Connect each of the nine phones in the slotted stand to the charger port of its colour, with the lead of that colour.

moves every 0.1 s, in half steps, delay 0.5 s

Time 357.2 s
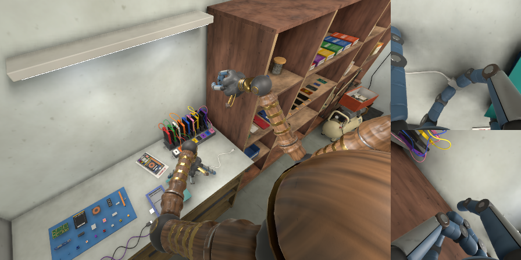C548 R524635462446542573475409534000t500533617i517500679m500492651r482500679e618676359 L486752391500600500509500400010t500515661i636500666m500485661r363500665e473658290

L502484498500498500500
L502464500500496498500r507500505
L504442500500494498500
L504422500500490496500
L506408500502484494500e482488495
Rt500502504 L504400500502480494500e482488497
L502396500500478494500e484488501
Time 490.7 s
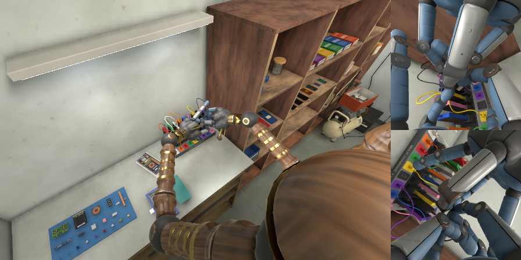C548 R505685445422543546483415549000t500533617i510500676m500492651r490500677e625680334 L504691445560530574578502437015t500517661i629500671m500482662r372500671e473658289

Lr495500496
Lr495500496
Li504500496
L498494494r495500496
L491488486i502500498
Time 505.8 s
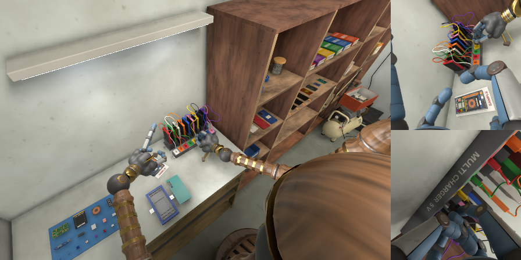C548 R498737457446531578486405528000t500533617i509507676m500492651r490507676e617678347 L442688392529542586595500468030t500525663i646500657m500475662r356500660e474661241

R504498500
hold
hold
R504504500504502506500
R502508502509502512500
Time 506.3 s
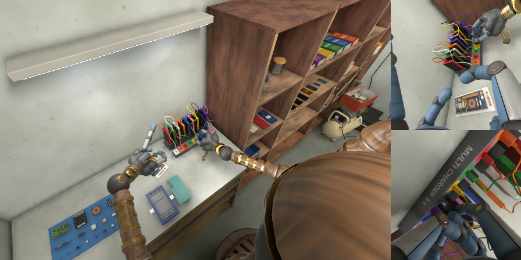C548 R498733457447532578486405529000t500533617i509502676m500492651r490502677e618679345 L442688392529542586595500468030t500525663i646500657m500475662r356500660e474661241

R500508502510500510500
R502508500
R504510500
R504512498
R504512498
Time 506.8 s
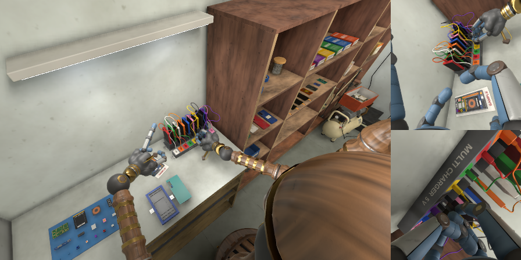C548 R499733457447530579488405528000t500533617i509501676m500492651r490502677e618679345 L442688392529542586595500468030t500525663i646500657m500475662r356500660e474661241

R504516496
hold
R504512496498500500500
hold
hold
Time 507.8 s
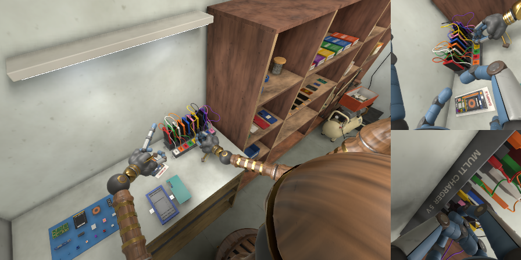C548 R498737458446524580493403524000t500533617i509507676m500492651r490508677e616678348 L442688392529542586595500468030t500525663i646500657m500475662r356500660e474661241

R504484500
hold
hold
hold
L494504492506502502500
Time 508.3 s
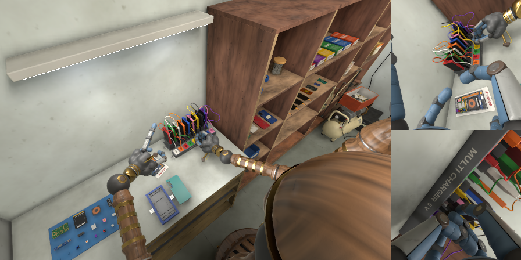C548 R498735457445525580492403525000t500533616i509502676m500492651r490503677e617679346 L442688392529542586595500468030t500525663i646500657m500475662r356500660e474661241

R502498498 L485508481512508507500
L473512473520512509500
L465518466526516511500
L462520462528516511500
L462520462528518511500
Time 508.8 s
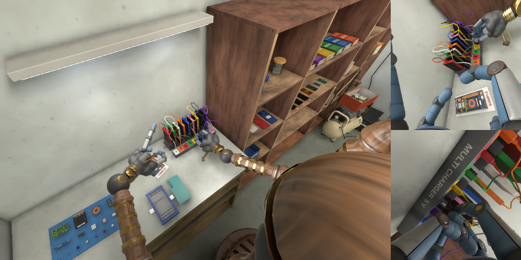C548 R499733457446525580492403524000t500533617i509501676m500492651r490502677e618679345 L442688392529541586595500468030t500525663i646500657m500475662r356500660e474661241

L464522464528518511500
L462520464527518513500
L462520462527516513500e452474536
L464518464526516511500
L471512473520512509500
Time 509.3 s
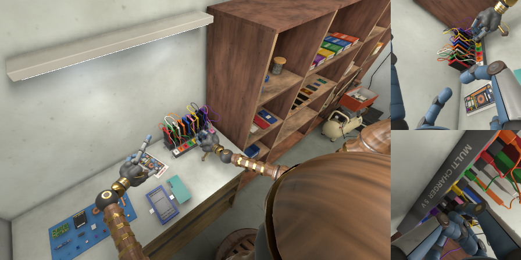C548 R498733457446525580492403524000t500533617i509501676m500492651r490502677e618679345 L433692383538525589589517458030t500525663i646500657m500475662r356500660e477663243

L481508481514510507500
L492504490508506504500
hold
hold
hold
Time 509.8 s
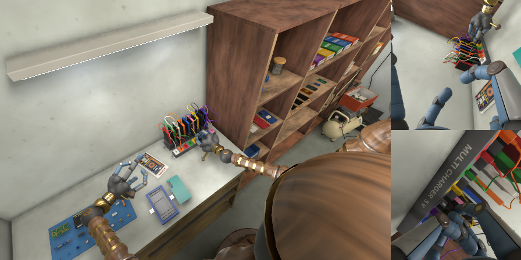C548 R498733457446525580492403524000t500533617i509501676m500492651r490502677e618679345 L422698373550507586579538451030t500525663i646500657m500475662r356500660e467658252

hold
R502498500
R500500502
R500502506
R500502508
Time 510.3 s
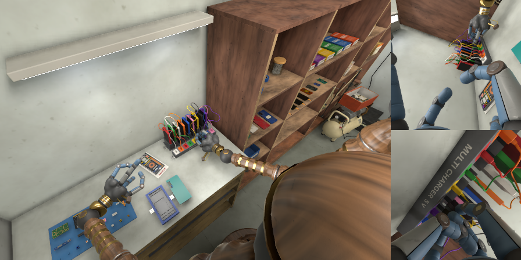C548 R499733457446525580492403524000t500533617i509501676m500492651r490502677e618679345 L420698372553504585576542451030t500525663i646500658m500475662r356500660e463655257

R500502504
R502506500
R504512498
R504514498
R504514498
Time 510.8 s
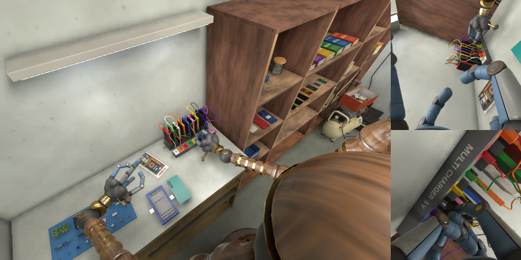C548 R498734458446525580492403524000t500533616i509501676m500492651r490502677e617678346 L420699372553504585576542451030t500525663i646500658m500475662r356500660e463655257

R504514496
hold
hold
R502504498
hold
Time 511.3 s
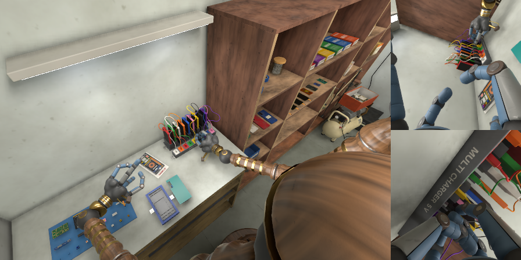C548 R498736458446524580492403524000t500533617i509503676m500492651r490504677e616678348 L420699372553504585576542451030t500525663i646500658m500475662r356500660e463655257

R504504498496500498500
R504502498490500494500
R504500496486500489500
R502500496484500489500
R502500496484500489500
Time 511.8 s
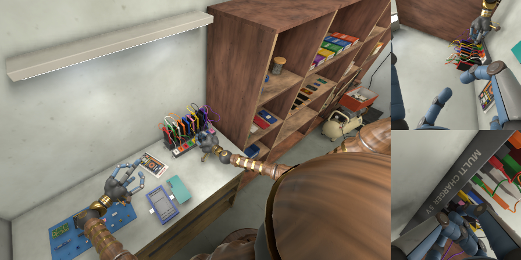C548 R498737458446524580492403524000t500533616i509505676m500492651r490506677e616678348 L420699372553504585576542451030t500525663i646500658m500475662r356500660e463655257

R502500496484500489500
R502504494488500491500
R502510492
R504514492496500498500
R504516494
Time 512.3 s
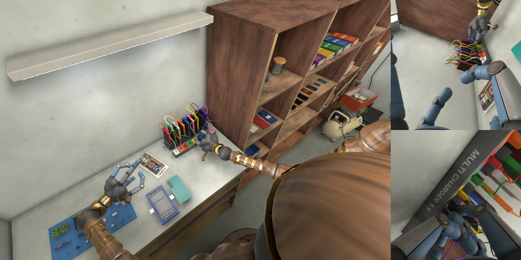C548 R498737458448536578486407533000t500533617i509505676m500492651r490505677e616678347 L420699372553504585576542451030t500525663i646500658m500475662r356500660e463655257

R504516496
hold
R504504496
R502494498
R502490500
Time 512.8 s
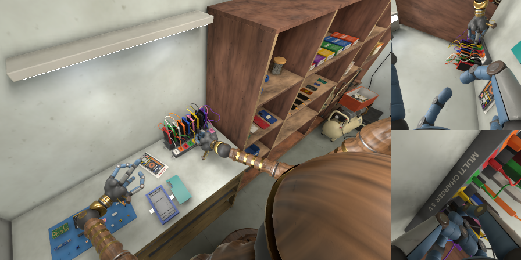C548 R498738457450543575482410539000t500533617i509507676m500492651r490508676e616678348 L420698372553504585576542451030t500525663i646500658m500475662r356500660e463655257

R502492498
L504496498
hold
hold
hold
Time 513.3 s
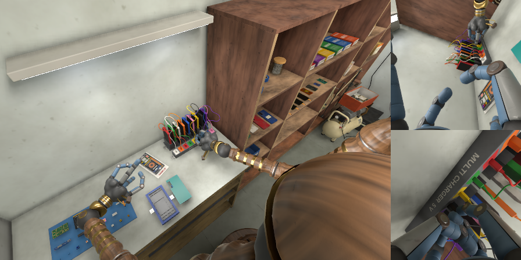C548 R498738457450543575481410540000t500533617i509504676m500492651r490504677e616678347 L420699372553504585576542451030t500525663i646500658m500475662r356500660e463655257

Ri502500499r499500498
Rt500502504i511500501r489500501
hold
Rt500502505i511500501r489500501
Ri505499502r496499501
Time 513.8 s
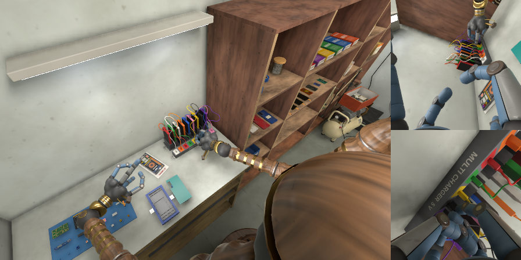C548 R498737457450544575481410540000t500533617i509502676m500492651r490502677e617678347 L420698372553504585576542451030t500525663i646500658m500475662r356500660e463655257

Ri501499502r499498502
Rr502496503
Ri500500501r506495501
Rr507494500
Rr506495499
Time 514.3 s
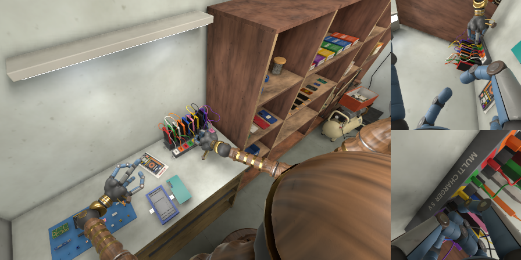C548 R498737457450544575481410540000t500533617i517502676m500492651r481503676e617678347 L420698372553504585576542451030t500525663i646500658m500475662r356500660e463655257

Rt500502504r501500499
Rr497504499
R504498498t500502505r490508501
R511492488r494506499
R519484477i501499501r498501500
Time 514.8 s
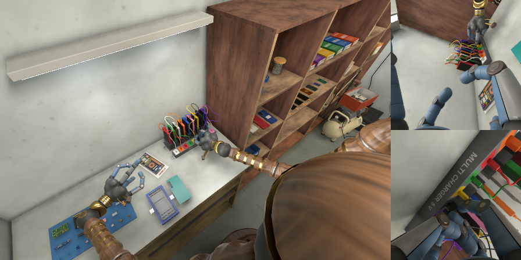C548 R498737457450544575481410540000t500533617i517502677m500492651r486498679e617678347 L420698372553504585576542451030t500525663i646500658m500475662r356500660e463655257

R528474461i500499501r502497500
R534464447i500499501
R531450441500494498500r502498501
R525438443498488496500
R519426445496484494500
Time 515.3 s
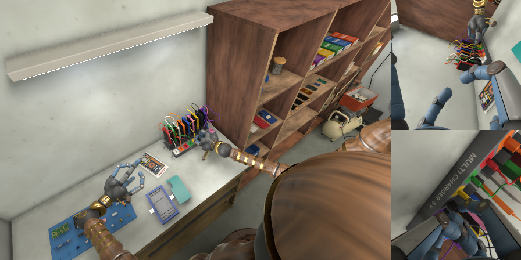C548 R499736455450544575481410540000t500533616i517502677m500492651r480504678e617679346 L420699372553504585576542451030t500525663i646500658m500475662r356500660e463655257

R513418445496480492500t500502504e520498455
R511414444496478492500t500502505e516498463
R511412444496478492500
R511412442494478492500
R511414442494478492500
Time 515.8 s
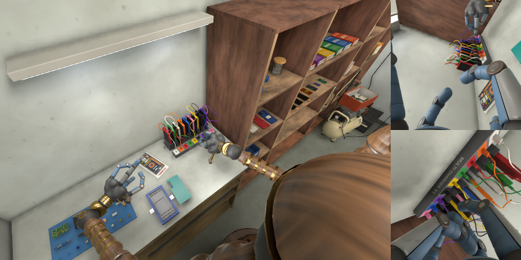C548 R507724441447546571476411540000t500533617i517501678m500492651r482500679e626680329 L420698371553504585576542451030t500525663i646500658m500475662r356500660e463655257

R511414444494478492500
R509418444494478492500
R508434456496482492500
R505452468498488494500t500502504
R503474484498494498500
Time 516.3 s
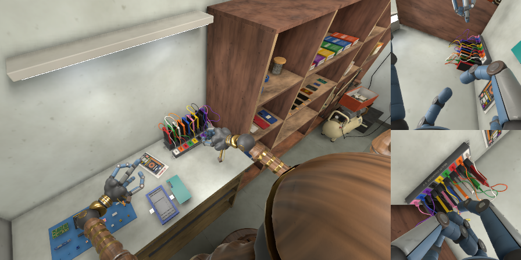C548 R509700424438554557461416538000t500533616i517501678m500492651r483500679e632679319 L420698372553504585576542451030t500525663i646500658m500475662r356500660e463655257

R502490496t500502505
hold
hold
hold
hold
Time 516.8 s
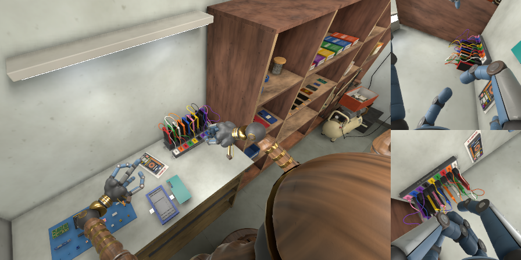C548 R511683412434560545450420533000t500533617i517501678m500492651r483500679e633679319 L420698372553504585576542451030t500525663i646500658m500475662r356500660e463655257

hold
hold
Rt500502504
hold
Rt500502505
hold
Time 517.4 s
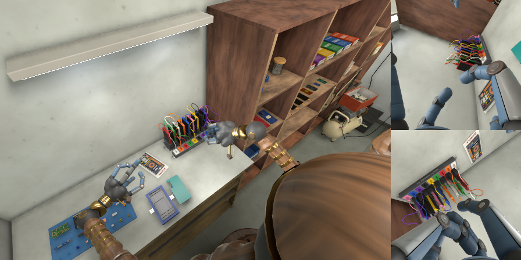C548 R511683412434560545450420533000t500533617i517501678m500492651r483500679e633679319 L420698372553504585576542451030t500525663i646500658m500475662r356500660e463655257

hold
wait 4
Rt500502504
hold
Rt500502505
hold
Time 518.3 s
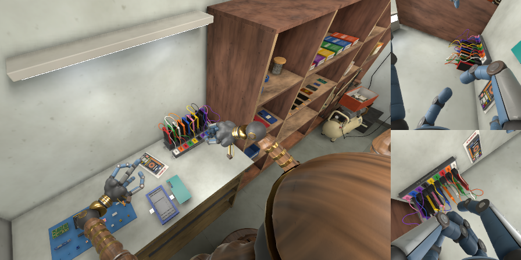C548 R511683412434560545450420533000t500533617i517501678m500492651r483500679e633679319 L420698372553504585576542451030t500525663i646500658m500475662r356500660e463655257

hold
hold
hold
hold
hold
Rt500502504
hold
Rt500502505
hold
hold
hold
hold
hold
hold
Rt500502504
hold
Rt500502505
hold
hold
hold
hold
hold
hold
Rt500502504
hold
Rt500502505
hold
hold
hold
hold
hold
hold
Rt500502504
hold
Rt500502505
hold
hold
hold
hold
hold
hold
Rt500502504
hold
Rt500502505
hold
hold
hold
hold
hold
hold
Rt500502504
hold
Rt500502505
hold
hold
hold
hold
hold
hold
Rt500502504
hold
Rt500502505
hold
hold
hold
hold
hold
hold
Rt500502504
hold
Rt500502505
hold
hold
hold
hold
hold
hold
Rt500502504
hold
Rt500502505
hold
hold
hold
hold
hold
hold
Rt500502504
hold
Rt500502505
hold
hold
hold
hold
hold
hold
Rt500502504
hold
Rt500502505
hold
hold
hold
hold
hold
hold
Rt500502504
hold
Rt500502505
hold
hold
hold
hold
hold
hold
Rt500502504
hold
Rt500502505
hold
hold
hold
hold
hold
hold
Rt500502504
hold
Rt500502505
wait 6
Rt500502504
done
